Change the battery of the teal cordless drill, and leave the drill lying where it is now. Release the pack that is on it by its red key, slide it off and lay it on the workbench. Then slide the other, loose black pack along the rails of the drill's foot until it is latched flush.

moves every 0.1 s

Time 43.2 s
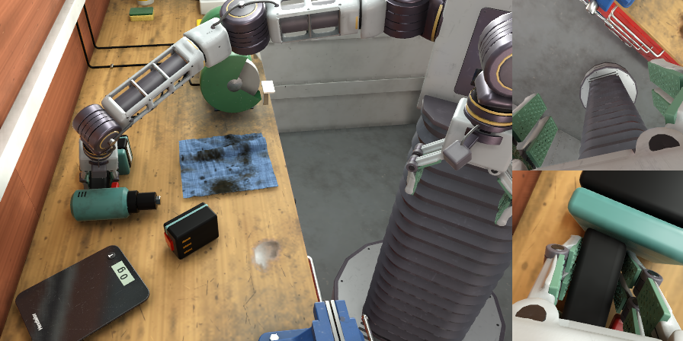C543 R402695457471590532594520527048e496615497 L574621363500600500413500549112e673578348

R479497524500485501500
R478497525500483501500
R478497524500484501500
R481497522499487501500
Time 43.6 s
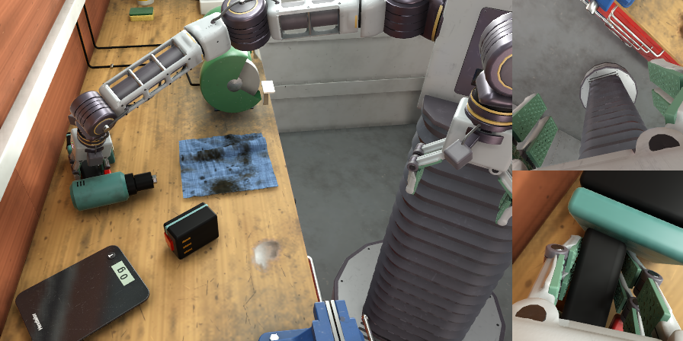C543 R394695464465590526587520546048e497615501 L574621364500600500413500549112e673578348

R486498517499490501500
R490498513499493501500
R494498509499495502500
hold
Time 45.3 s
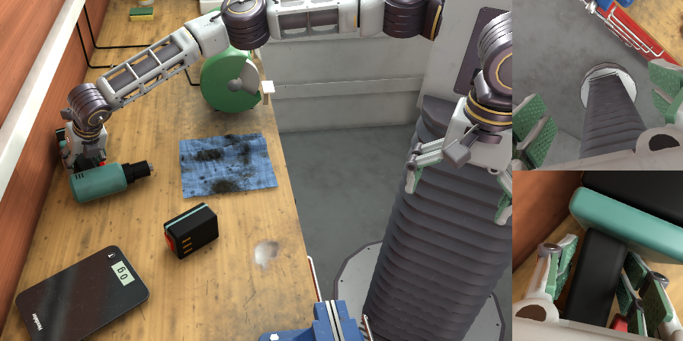C543 R388695470463590522580519557063e497615502 L574621364500600500413500549112e673578348

hold
R503497501
R503492502499499501500
R505486502499499502500
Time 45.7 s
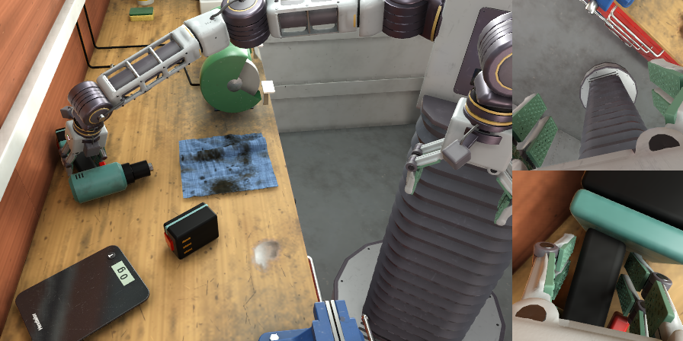C543 R389694470462590521580520557062e497615504 L573621364500600500413500549112e673578348

R509476498
R515468495
R523462495
R529461498
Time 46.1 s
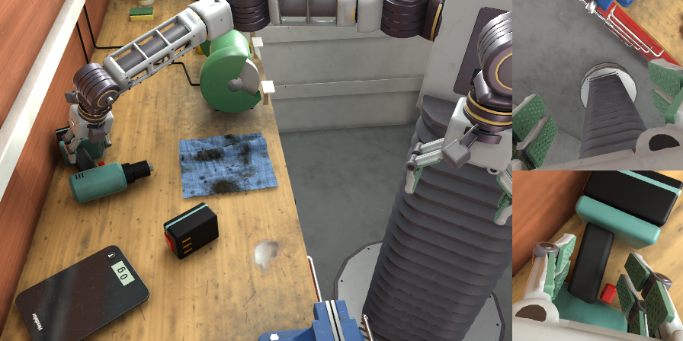C543 R396681468461590521579521557062e498610514 L573621364500600500413500549112e673578348

R530466501 L502498500
R528474503500500500540
R521482503500500499540
R514489502501500499540
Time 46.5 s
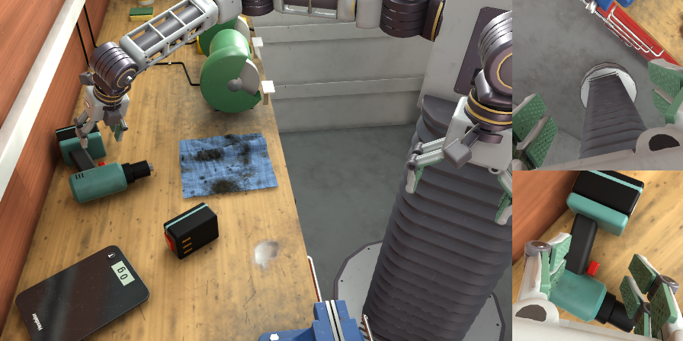C543 R406671469461590520579521557080e502605525 L574621364500600500413500549112e673578348

R507494501501500499540
R503497500500500500500
hold
hold
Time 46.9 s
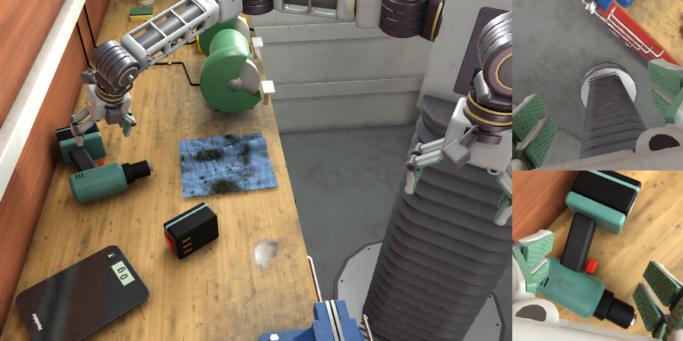C543 R407671469461590521579521557103e502605526 L573621364500600500413500549112e673578348

hold
R502498501
hold
hold
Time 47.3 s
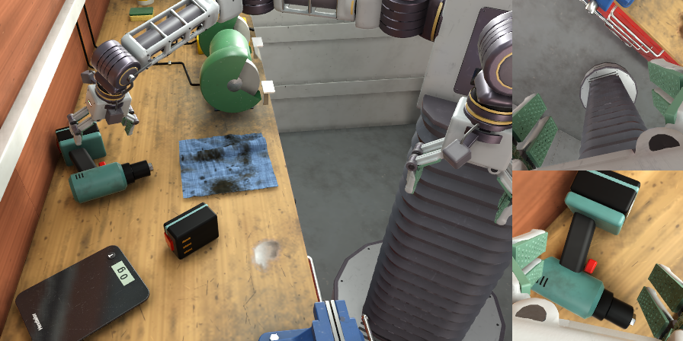C543 R407671469461590521579521557112e502605526 L573621364500600500413500549112e673578348

hold
hold
hold
hold
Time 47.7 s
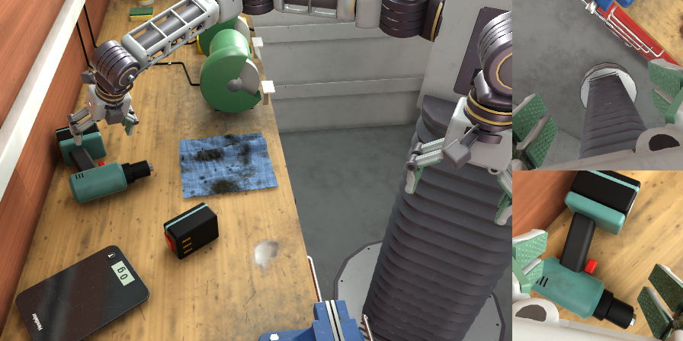C543 R407671469461590521579521557112e502605526 L573621364500600500413500549112e673578348

done
